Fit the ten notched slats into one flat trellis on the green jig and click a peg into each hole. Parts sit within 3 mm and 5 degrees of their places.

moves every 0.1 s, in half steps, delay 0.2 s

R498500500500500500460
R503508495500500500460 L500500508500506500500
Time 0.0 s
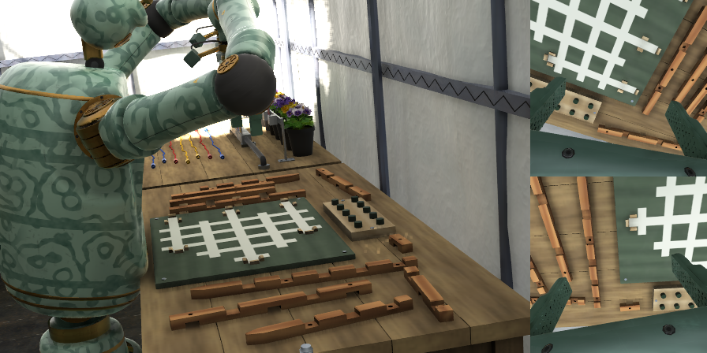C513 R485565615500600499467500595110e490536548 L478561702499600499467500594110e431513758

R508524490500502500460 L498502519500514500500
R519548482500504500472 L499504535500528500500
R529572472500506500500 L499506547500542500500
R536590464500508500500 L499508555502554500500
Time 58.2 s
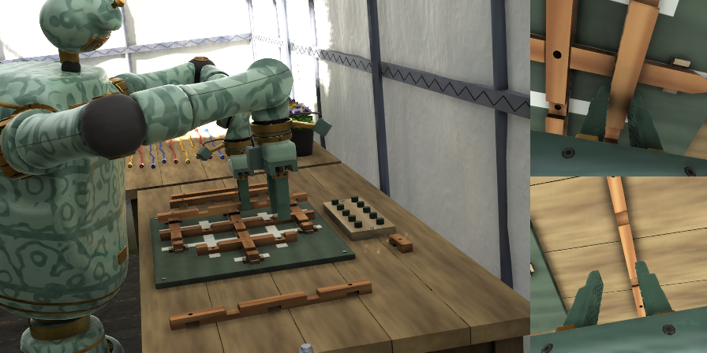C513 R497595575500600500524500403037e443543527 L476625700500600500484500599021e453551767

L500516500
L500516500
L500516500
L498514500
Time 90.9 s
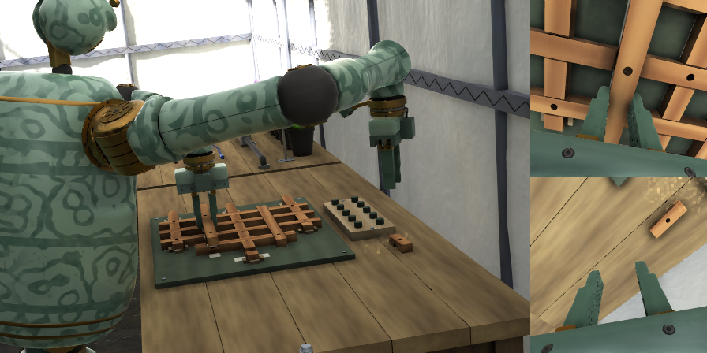C513 R549596609500600500535500594037e512542547 L456626670499600499599501516021e410560727

L498516500
L498516500
L498516498
L500514500
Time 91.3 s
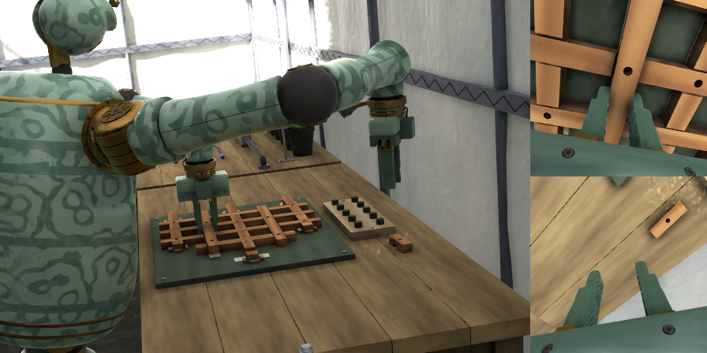C513 R549596609500600500535500594037e512542547 L456630670500600499599500516021e410563726

hold
hold
hold
L500504500
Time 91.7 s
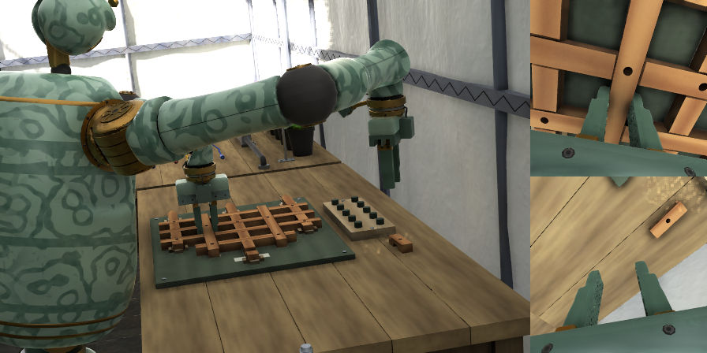C513 R549596609500600500535500594037e512542547 L456631670500600499599500516021e410564726

L500502500500500500516
hold
hold
hold
hold
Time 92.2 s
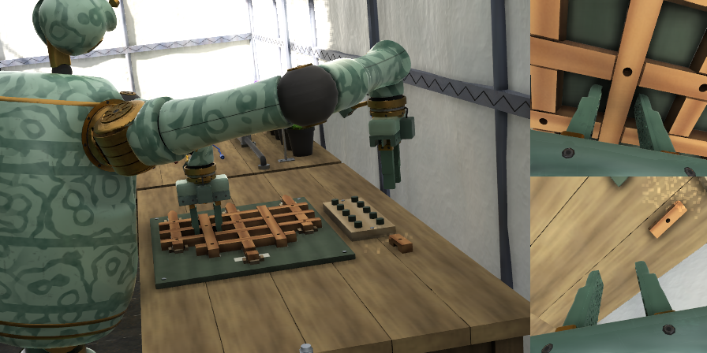C513 R549596609500600500535500594037e512542547 L456631670500600499599500516037e410564726

hold
R502508510500496500540 L498478500
R505518524500490500540 L498454500
R508532539500480500540 L494426513
R512542549500470500511 L489408529
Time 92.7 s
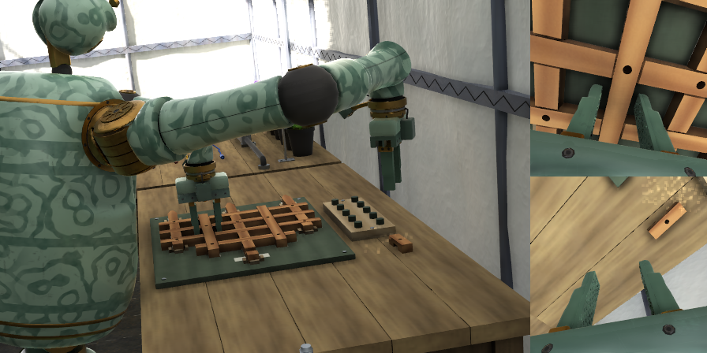C513 R550597612499600500532500595075e513542550 L456627670500600499599500516037e410561727

R511548557500462500500 L481406559
R512550559500456498500 L472420585
R511554557500456498500 L464442607
R510554551502458498500 L460460618
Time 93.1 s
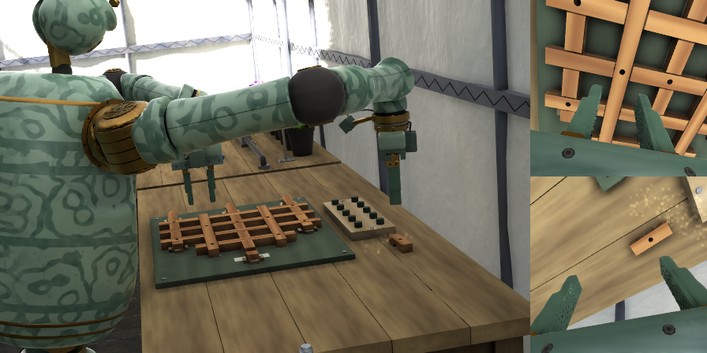C513 R552607623499600500507500600086e516544561 L453609681500600499599500516037e401548733

R508552541502466500500 L459472622
R506548531500474500500 L459476622502500502500
R503540518500484498500 L459478622
R502530508502490498500 L459478624
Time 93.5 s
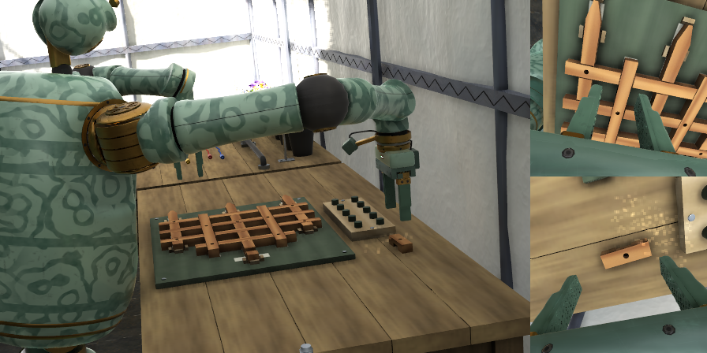C513 R554618632499600500482500598086e518549571 L445602706500600499599500516037e380546741

R500516502 L459478622
R500504500 L460478618
R500498500500500500500 L465482605
L470486587
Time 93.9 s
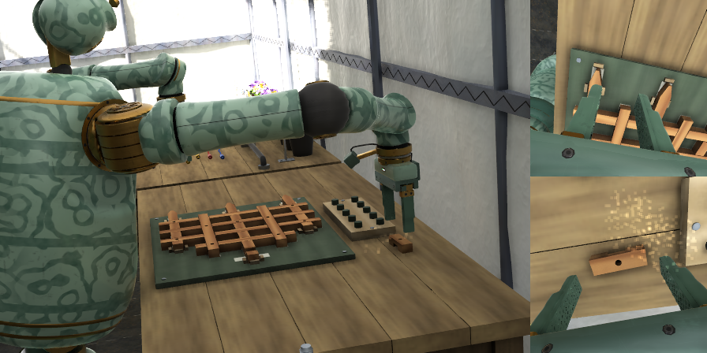C513 R554623633500600500477500597086e518552572 L437598731500600499599500516037e365547744

L478488565
L484492544
L492496522
hold
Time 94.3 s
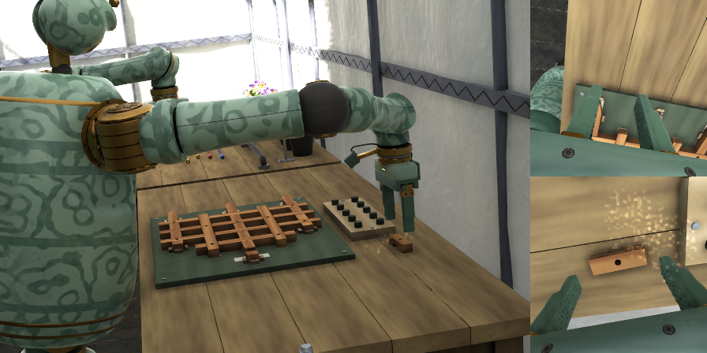C513 R554622633500600500477500597086e518551573 L432595745500600499599500516037e359548744

hold
hold
hold
R500514498
R500532498 L500498500
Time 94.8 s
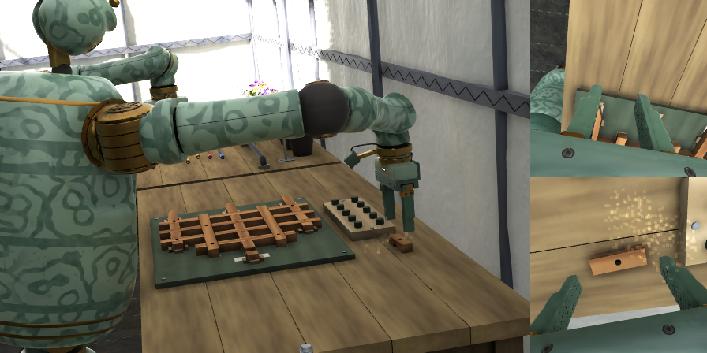C513 R554622633500600500477500597086e518551573 L432595746500600499599500516037e359548744

R500542498
R498540500500502500495
R498532500
R500524500500500500500
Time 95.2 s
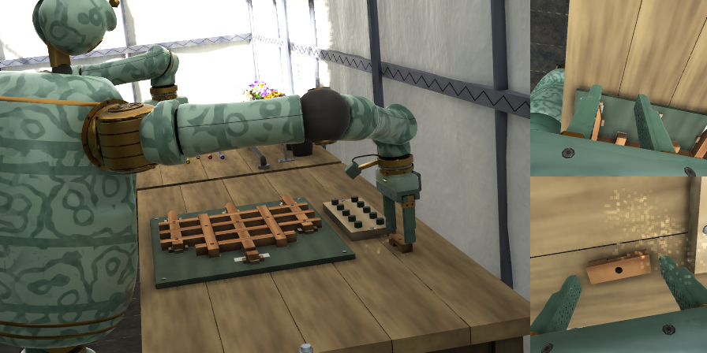C513 R555630633500600500478500597081e518555574 L432595746500600500599500516037e359548744

R500512498
hold
hold
R498498500500500500460
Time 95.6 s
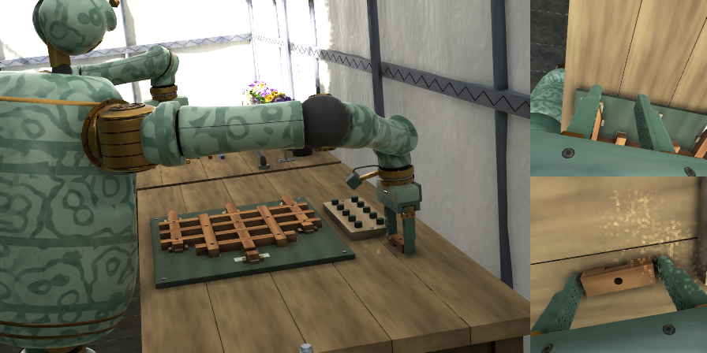C513 R555633633500600500478500597081e518557574 L432595746500600500599500516037e359548744

R500500500500500500460
R500500500500500500460
R500500498500500500490
R498500498500500500490
R498500498500500500490
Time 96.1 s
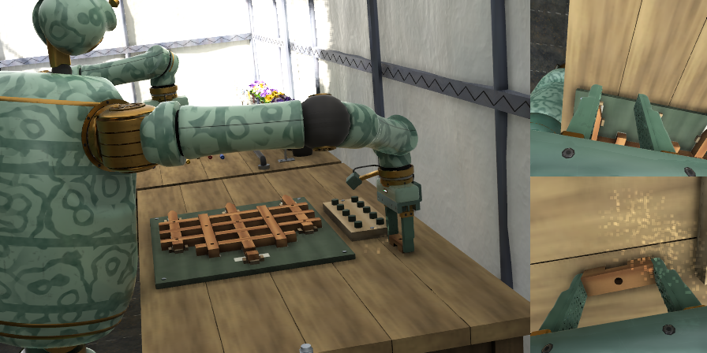C513 R554633633500600500478500597069e518557574 L432595746500600500599500516037e359548744

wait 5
R500480500
R498456498500502500500
R480434500500508500500
R457428498500518500500
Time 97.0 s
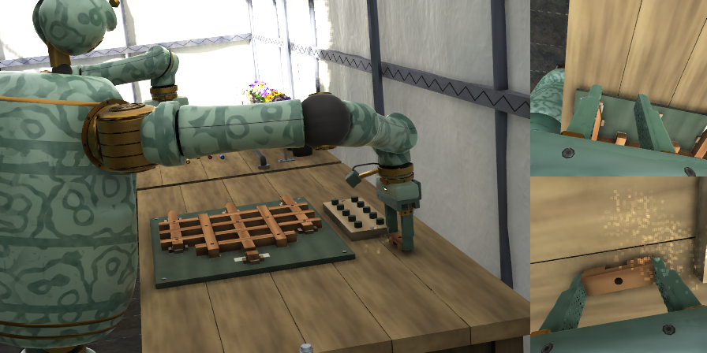C513 R554629633500600500478500598069e518555573 L432595746500600499599500516037e359548744

R435442499500532500500
R418464498500546502500
R412484497500552502500
R412494497500556502500
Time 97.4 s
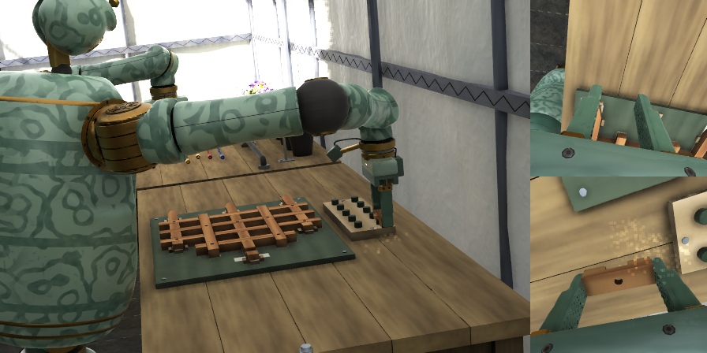C513 R542618633500600500499500600069e517549566 L432595746500600499599500516037e359548744

R416498498500558500500
R418500500500558500500
R420502499500558502500
R420502497500560502500
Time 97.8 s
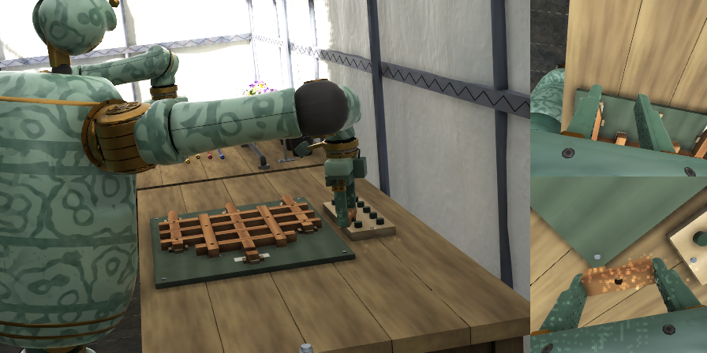C513 R525617632501600500539500592069e517550561 L432595746500600499599500516037e359548744

R422500497500560502500
R420500497500558500500
R418500500500558500500
R416502498500558502500
